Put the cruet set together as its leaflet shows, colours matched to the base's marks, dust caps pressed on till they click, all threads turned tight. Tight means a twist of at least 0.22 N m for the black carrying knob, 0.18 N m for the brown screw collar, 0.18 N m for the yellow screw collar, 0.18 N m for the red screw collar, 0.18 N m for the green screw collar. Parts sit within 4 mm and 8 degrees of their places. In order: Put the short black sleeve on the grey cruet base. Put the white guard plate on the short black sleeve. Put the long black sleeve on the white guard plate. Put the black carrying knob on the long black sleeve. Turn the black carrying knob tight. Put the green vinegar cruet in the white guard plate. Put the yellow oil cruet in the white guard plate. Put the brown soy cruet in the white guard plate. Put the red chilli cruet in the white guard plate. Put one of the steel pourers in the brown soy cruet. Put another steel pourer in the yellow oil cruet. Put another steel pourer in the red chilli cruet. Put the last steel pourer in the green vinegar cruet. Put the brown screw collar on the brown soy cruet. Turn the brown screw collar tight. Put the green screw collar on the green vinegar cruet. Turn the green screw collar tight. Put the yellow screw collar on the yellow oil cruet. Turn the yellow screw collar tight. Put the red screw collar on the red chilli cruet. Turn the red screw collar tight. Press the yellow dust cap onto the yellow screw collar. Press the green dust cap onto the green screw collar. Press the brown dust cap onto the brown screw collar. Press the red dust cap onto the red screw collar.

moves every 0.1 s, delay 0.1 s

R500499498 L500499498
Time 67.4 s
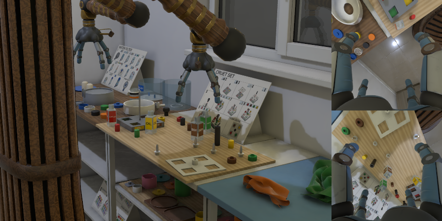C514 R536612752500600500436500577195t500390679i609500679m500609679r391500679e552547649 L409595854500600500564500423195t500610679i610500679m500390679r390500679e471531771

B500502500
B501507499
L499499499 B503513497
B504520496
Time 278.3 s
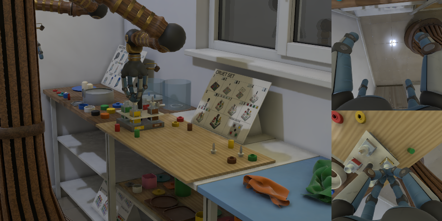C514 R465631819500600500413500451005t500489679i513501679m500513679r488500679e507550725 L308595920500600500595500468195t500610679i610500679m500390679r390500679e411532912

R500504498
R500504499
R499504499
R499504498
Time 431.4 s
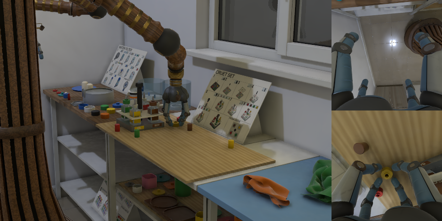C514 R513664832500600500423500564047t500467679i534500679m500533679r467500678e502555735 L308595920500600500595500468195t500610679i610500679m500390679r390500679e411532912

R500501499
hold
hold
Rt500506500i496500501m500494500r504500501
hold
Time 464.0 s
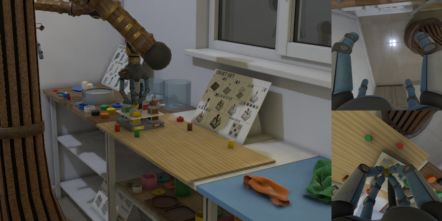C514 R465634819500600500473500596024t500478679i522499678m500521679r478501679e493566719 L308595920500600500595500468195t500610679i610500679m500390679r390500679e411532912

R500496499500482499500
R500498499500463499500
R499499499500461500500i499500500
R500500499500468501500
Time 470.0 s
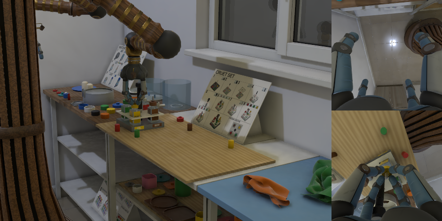C514 R465634819500600500427500569024t500478679i522500679m500521679r479499678e502556722 L308595920500600500595500468195t500610679i610500679m500390679r390500679e411532912

R500504498500538500500m499501500r499501501
R500504498500540500500
R499503498500534500500
R499499498500520500500
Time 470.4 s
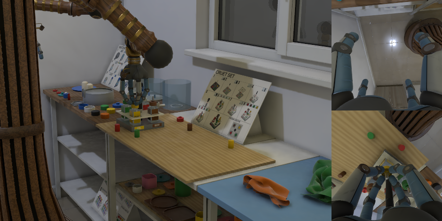C514 R465635819500600500468500595024t500478679i522500679m501521678r479500678e495565719 L308595920500600500595500468195t500610679i610500679m500390679r390500679e411532912

R499496498500504500500m498501501r499500501
R500496498500482500500
R500498499500463500500m500500501e527472510
R500499499500461500500m501499500
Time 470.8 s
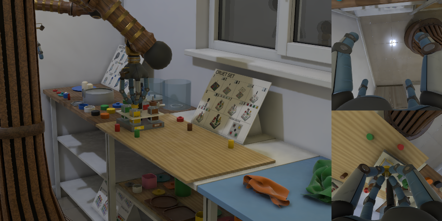C514 R465634819500600500459500591025t500478679i522500679m499523679r478500679e494566719 L308595920500600500595500468195t500610679i610500679m500390679r390500679e411532912

R500500499500468500500
R500503499500482500500
R500506498500498500500
R499504498500520500500
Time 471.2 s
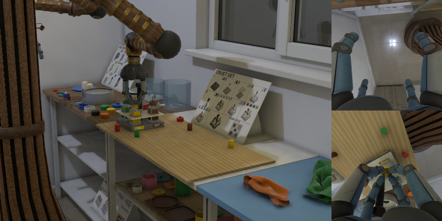C514 R465635819500600500427501569024t500478679i522500679m500521679r478500679e502556723 L308595920500600500595500468195t500610679i610500679m500390679r390500679e411532912

R499503498500538500500m500501500r501500499
R500503498500540500500r501499499
R500503498500534500500
R499499498500520500500
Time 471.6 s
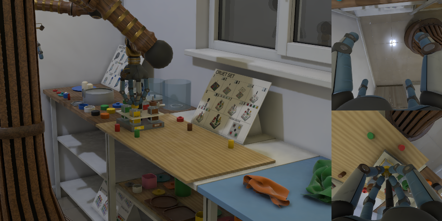C514 R465635819500600500462500593024t500478679i522500679m500521678r478501679e495565720 L308595920500600500595500468195t500610679i610500679m500390679r390500679e411532912

R499496498500504500500
R500496498500481499500
R500497499500463499500
R500499499500461500500e526470510
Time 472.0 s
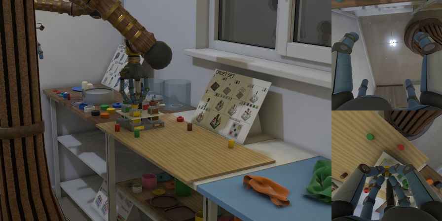C514 R465634819501600500458500591024t500478679i522500679m500522679r478500679e494566719 L308595920500600500595500468195t500610679i610500679m500390679r390500679e411532912

R500500499500468501500
R500503498500482501500
R499506498500498500500
R499504499501520500500
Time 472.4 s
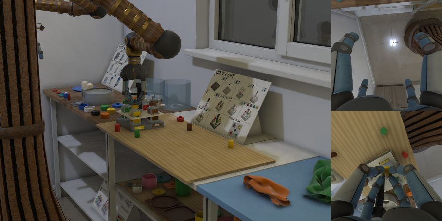C514 R465635819500600500427500569024t500478679i522500679m500522678r479500678e502556722 L308595920500600500595500468195t500610679i610500679m500390679r390500679e411532912

R499503498501538500500
R500503498500540500500r499500501
R500503498500534500500i500501500
R499499498500520500500
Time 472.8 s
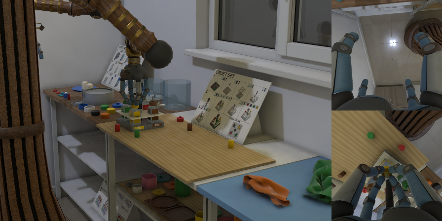C514 R465635819500600500468500595024t500478679i522500679m501521678r479500678e495565719 L308595920500600500595500468195t500610679i610500679m500390679r390500679e411532912

R499496499500504500500r499500501
R500496499499482500500m499500501
R500497498500463500500
R500499498500461500500r501500500e527470510
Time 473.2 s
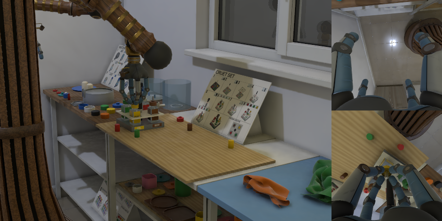C514 R465634819500600500459500591025t500478679i522500679m500522679r477500679e494566719 L308595920500600500595500468195t500610679i610500679m500390679r390500679e411532912

R500500499500468500500m500500499
R500503499500482500500
R499506498500497500500
R499504498501520500500
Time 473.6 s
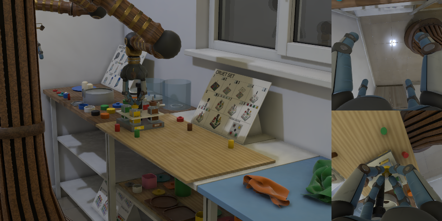C514 R465635819501600500427501569024t500478679i522500679m499521678r478500679e502556723 L308595920500600500595500468195t500610679i610500679m500390679r390500679e411532912

R499503498501538501500
R499503498500540501500m500500501
R500502498499534500500
R499499499500520499500r500499500
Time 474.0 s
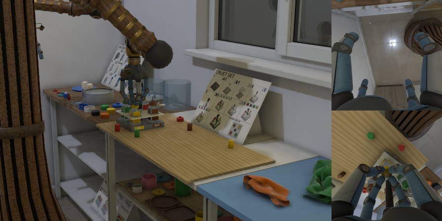C514 R465635819500600500468499595024t500478679i522500679m501521678r478502679e495565719 L308595920500600500595500468195t500610679i610500679m500390679r390500679e411532912

R499496499500504500500m499501501r500498499
R500496498500482500500r500497499
R500498498500464500500r500499499
R500499499500461500500
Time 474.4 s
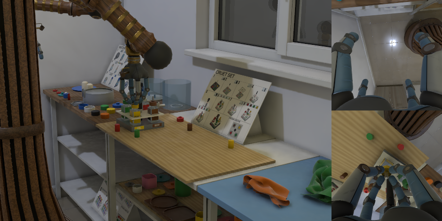C514 R465634819500600500459500591025t500478679i522500679m500522679r478499678e494566719 L308595920500600500595500468195t500610679i610500679m500390679r390500679e411532912

R500500499500467500500r500501501
R499503498500481500500
R499506498500498500500
R499504499500520500500e489513496
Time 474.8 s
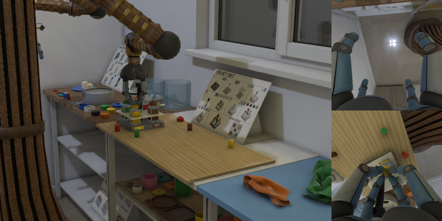C514 R465635819501600500427500568025t500478679i522500679m500522679r478500679e502557722 L308595920500600500595500468195t500610679i610500679m500390679r390500679e411532912

R499503498500538501500e479524492
R500503498500541500500m499500500r500499500
R500503498500534500500r500497500
R499499498500520500500r500495500
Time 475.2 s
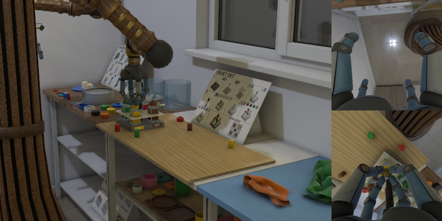C514 R465635819500600500462500593025t500478679i522500679m501522679r478504679e495565719 L308595920500600500595500468195t500610679i610500679m500390679r390500679e411532912

R499496498t500501499r500494500
R499496498500502500500
Rr500499500
Rr500501500
